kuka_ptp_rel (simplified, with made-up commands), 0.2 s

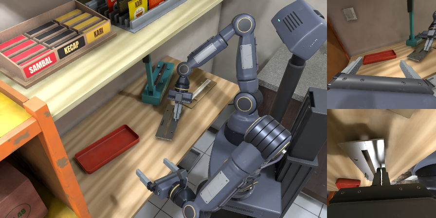R joints 18 17 28 120 10 43 91, 369 -79 41, 0 57 -82, -100 0 0, 3. L joints 41 -3 -14 133 76 76 20, 365 295 153, 81 -58 -13, -59 -76 -27, 110. Torso joints 434. Base. Camera 176 830 998, 20 -69 -70, -96 -28 0

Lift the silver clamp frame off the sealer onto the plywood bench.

R: PTP_REL {A1 -0.39, A2 0.63, A3 -0.08, A4 0.61, A5 -0.15, A6 -1.26, A7 0.19}
R: GRIP(0.4)
